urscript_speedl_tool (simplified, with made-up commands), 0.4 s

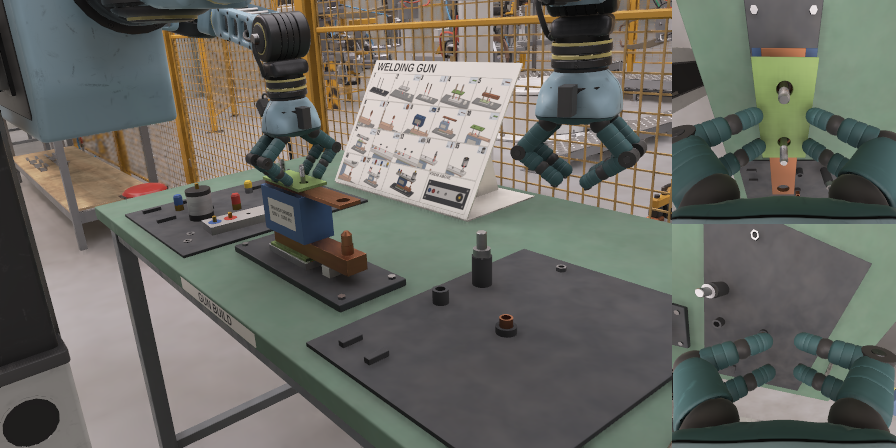R 253 216 663, 0 100 0, 81 0 -59, 18, tips 19 -17 109, 19 17 109, -19 17 109, -19 -16 109. L -83 251 915, 0 100 1, 82 0 57, 37, tips 19 27 112, 19 -26 112, -19 -26 111, -19 27 112. Base. Camera 381, -3 33 94, 100 9 0

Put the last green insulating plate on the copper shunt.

right: speedl(in_tool([0.000, 0.000, 0.000, 0.00, 0.00, 0.00]), a=5)
right: rq_move(214)
right: set_thumb([0.000, 0.000, 0.000])
right: set_index([0.000, 0.000, 0.000])
right: set_middle([0.000, 0.000, 0.000])
right: set_ring([0.000, 0.000, 0.000])
left: speedl(in_tool([0.003, -0.004, 0.002, 0.00, 0.00, 0.00]), a=5)
left: rq_move(204)
left: set_thumb([0.000, 0.000, 0.000])
left: set_index([0.000, 0.000, 0.000])
left: set_middle([0.000, 0.000, 0.000])
left: set_ring([0.000, 0.000, 0.000])
set_base([0.000, 0.000, 0.000])
